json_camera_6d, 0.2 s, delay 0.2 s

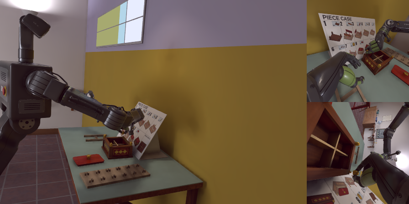R -191 191 1473, 2 59 81, -99 -11 10, 2, tips 16 34 124, 16 57 126, 7 44 67, -10 41 59, -21 40 54. L -345 126 1560, 4 81 -59, -99 -4 -14, 34, tips 15 -22 125, 23 -71 126, 6 -71 126, -10 -40 66, -22 -39 60. Base. Camera 535, 10 -98 -15
{"right": {"position": [-0.191, 0.191, 1.473], "rotation": [-0.152, 0.800, -0.580, -0.988, -0.113, 0.103], "gripper": 0.002, "thumb": [0.016, 0.034, 0.124], "index": [0.016, 0.057, 0.126], "middle": [0.007, 0.044, 0.067], "ring": [-0.010, 0.041, 0.059], "little": [-0.021, 0.040, 0.054]}, "left": {"position": [-0.345, 0.126, 1.560], "rotation": [0.136, -0.587, -0.798, -0.990, -0.045, -0.135], "gripper": 0.034, "thumb": [0.015, -0.022, 0.125], "index": [0.023, -0.071, 0.126], "middle": [0.006, -0.071, 0.126], "ring": [-0.010, -0.040, 0.066], "little": [-0.022, -0.039, 0.060]}, "base": [0.000, 0.000, 0.000]}

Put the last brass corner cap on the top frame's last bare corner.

{"right": {"position": [-0.193, 0.197, 1.479], "rotation": [-0.152, 0.801, -0.580, -0.988, -0.113, 0.103], "gripper": 0.000, "thumb": [0.016, 0.038, 0.123], "index": [0.016, 0.052, 0.124], "middle": [0.007, 0.044, 0.067], "ring": [-0.010, 0.041, 0.060], "little": [-0.021, 0.040, 0.054]}, "left": {"position": [-0.345, 0.126, 1.560], "rotation": [0.135, -0.588, -0.798, -0.990, -0.044, -0.135], "gripper": 0.034, "thumb": [0.015, -0.021, 0.124], "index": [0.023, -0.071, 0.125], "middle": [0.005, -0.071, 0.126], "ring": [-0.010, -0.040, 0.066], "little": [-0.021, -0.039, 0.060]}, "base": [0.000, 0.000, 0.001]}
